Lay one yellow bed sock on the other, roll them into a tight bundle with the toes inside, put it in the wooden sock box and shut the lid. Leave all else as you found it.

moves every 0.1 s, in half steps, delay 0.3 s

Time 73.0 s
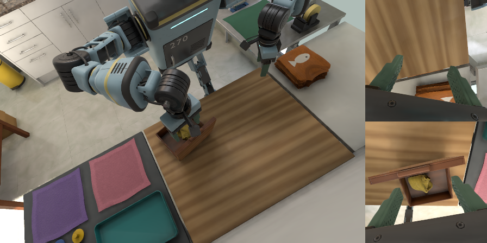C560 R479639316500600500424500435079e407586346 L555658389499600499503501600072e601592448

hold
hold
hold
hold
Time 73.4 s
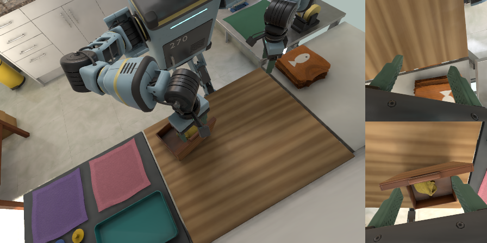C560 R483639315500600500424500435079e413587345 L558657390500600500503500600072e603593453

R500498500
hold
hold
hold
R505522503
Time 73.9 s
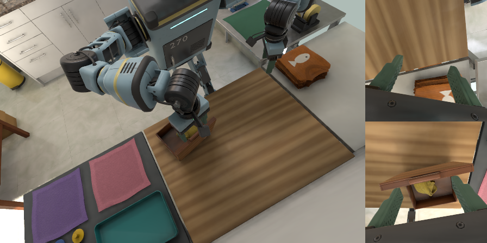C560 R483639315500600500424500435079e413586345 L558657390500600500503500600072e603593453

R508544507
R506548506 L501502498
R504538502
R500520500e501504498
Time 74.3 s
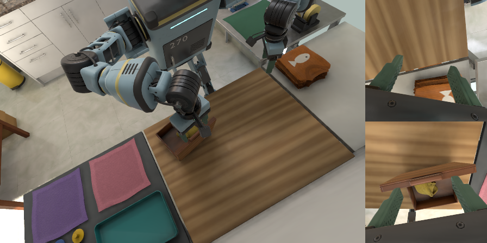C560 R484644316500600500424500435079e413588344 L558657390500600500503500600072e603593453

Re502496501
R500500500
R500502500500500500497
hold
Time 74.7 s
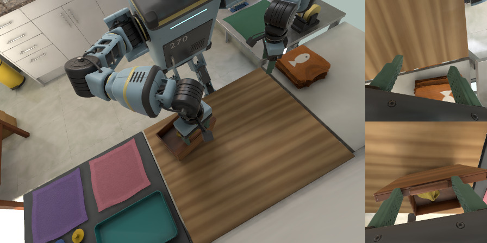C560 R484649316500600500424500435079e413590344 L558657390500600500503500600072e603593453

R500500500500500500497
hold
R500500500500500500497
hold
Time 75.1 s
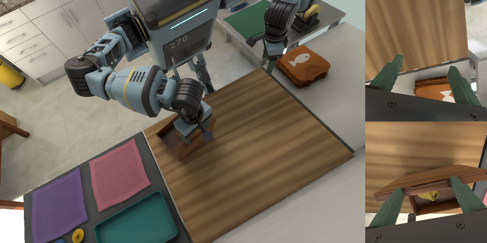C560 R485649316500600500424500435074e413590344 L558657390500600500503500600072e603593453

R500500500502500501497
hold
R500500500500500500497
hold
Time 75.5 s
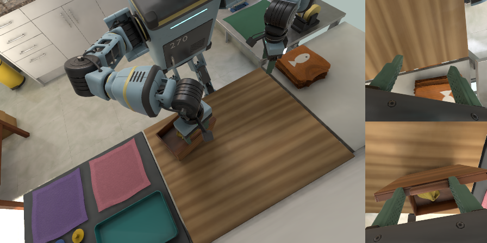C560 R484649316500600500424500435068e413590344 L558657390500600500503500600072e603593453

R500500500500500500497
hold
R500500500500500500497
hold
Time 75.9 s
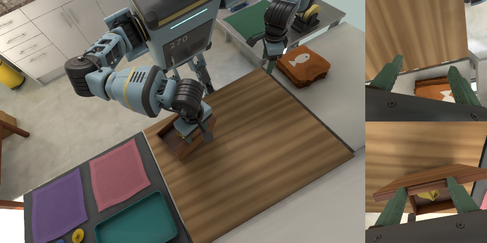C560 R484649316500600500424500435062e413590344 L558657390500600500503500600072e603593453

R500500500500500500497
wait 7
R483494518
R466488538498502499500
R451490557
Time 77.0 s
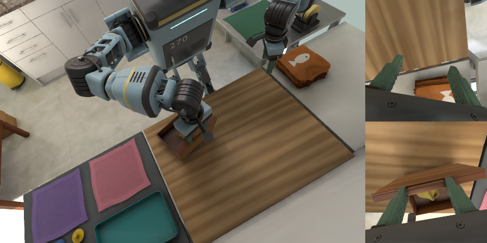C560 R484649316500600500424500435060e413590344 L558657390500600500503500600072e603593453

R441494566e430490517
R436506572e428492520
R434516576
R434532576
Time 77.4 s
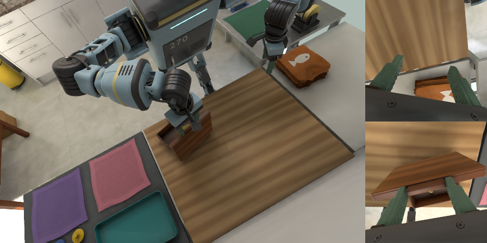C560 R477647325501600500424500435060e405589345 L558657390500600500503500600072e603593453

R439544571
R443558567
R447568560e454530514
R456576551e463532510
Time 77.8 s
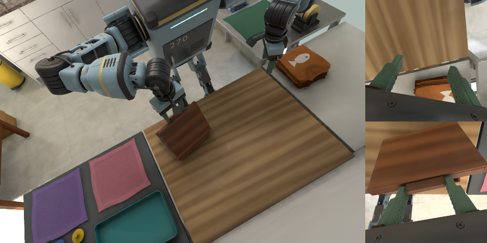C560 R461653343501600500424500435060e385592350 L558657390500600500503500600072e603593453

R464580542e478536504
R475574530500498500500e484534500
R482566520e496524498
R489552512e501520494
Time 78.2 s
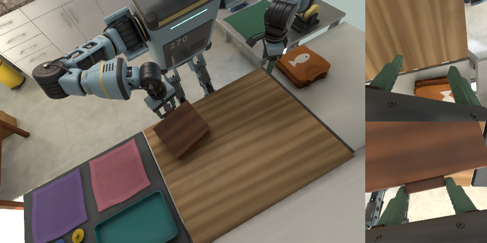C560 R452667354501600500424500436060e377597352 L558657390500600500503500600072e603594453

R493538508
R498526504
R499518502
R499512502
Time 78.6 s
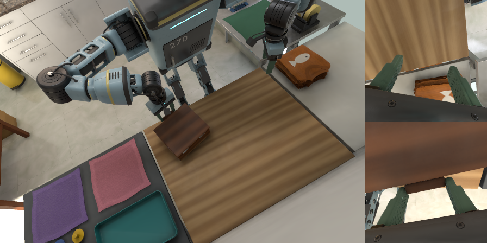C560 R449680358501600500424501435060e375604352 L558657390500600500503500600072e603593453

R499508502e501510498
R500506500e501514498 Le499494502
R500506500e501516498
R500504500
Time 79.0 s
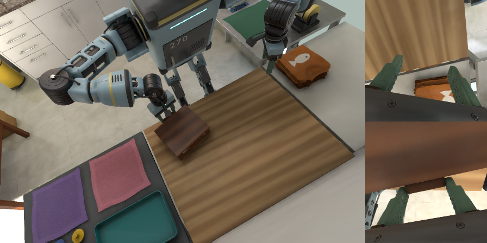C560 R448684358501600500424500435060e375606352 L558657390500600500503500600072e603593453

R500506500
R500504500
R500506500
hold
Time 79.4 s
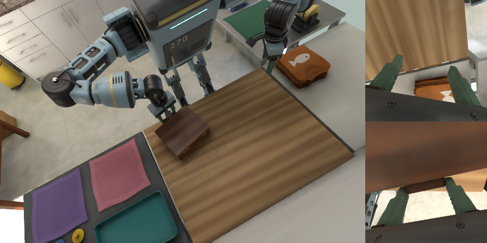C560 R448685358500600500424500435060e375608351 L558657390500600500503500600072e603593453

R500504500
R500506500
R500506500
R500504500
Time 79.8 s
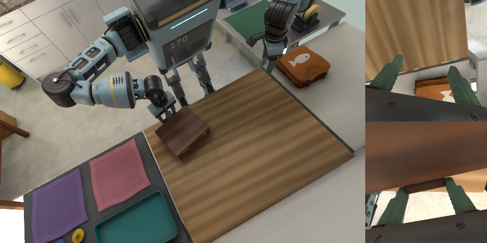C560 R448686358501600500424500435060e375609351 L558657390500600500503500600072e603593453

R500504500
R500504500
hold
hold
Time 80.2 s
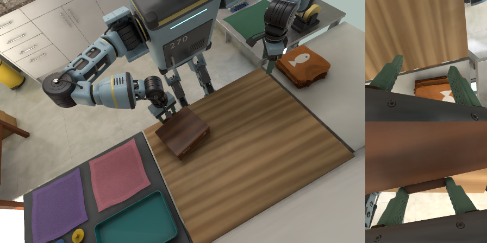C560 R448687359501600500424500435060e375609351 L558657390500600500503500600072e603593453

hold
R500500500500500500522
hold
hold
hold
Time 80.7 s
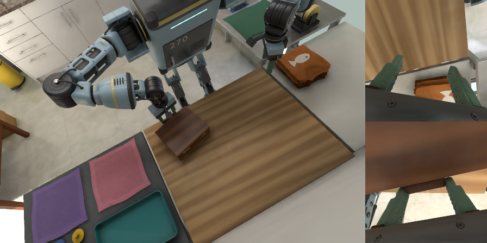C560 R448688359501600500424500435060e375609351 L558657390500600500503500600072e603593453

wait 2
R500492500
R500476500
R498458499
R497444494
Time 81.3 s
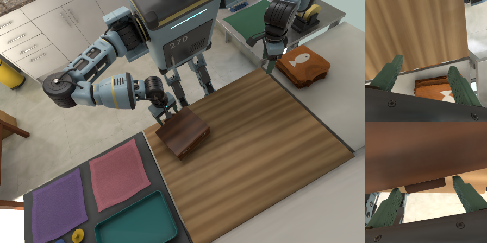C560 R448688359501600500424500435082e375609351 L558657390500600500503500600072e603593453

R489438483499500502500
R480436466
R471434453
R467432443502500501500e470488527
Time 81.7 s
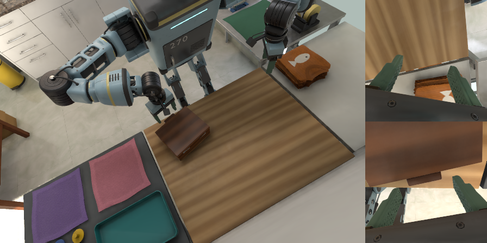C560 R448679358501600500424500435082e373607353 L558657390500600500503500600072e603593453

R467436443
R471444453
R480460466
R491482484499500502500
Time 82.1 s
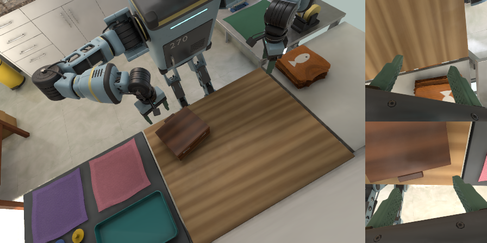C560 R441663347500600500424500435082e365604359 L558657390500600500503500600072e603592453

hold
hold
R500500500
hold
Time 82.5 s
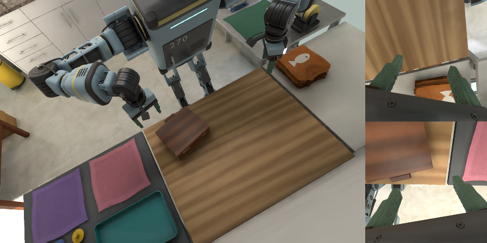C560 R438656341500600500424500435082e363604361 L558657390500600500503500600072e603592453

hold
hold
hold
hold
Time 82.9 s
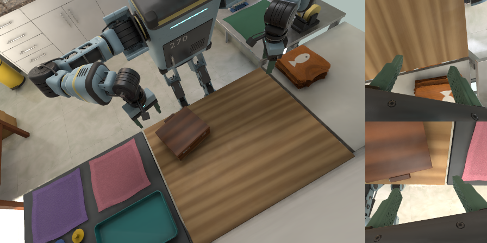C560 R438657341500600500424500435082e364604360 L558657390500600500503500600072e603592453

hold
hold
hold
hold
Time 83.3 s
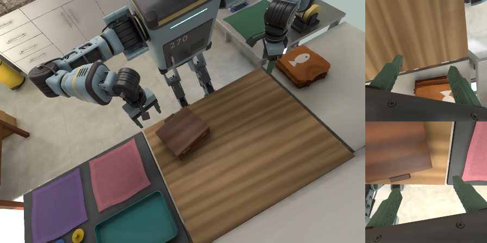C560 R438657341500600500424500435082e364604360 L558657390500600500503500600072e603592453

done
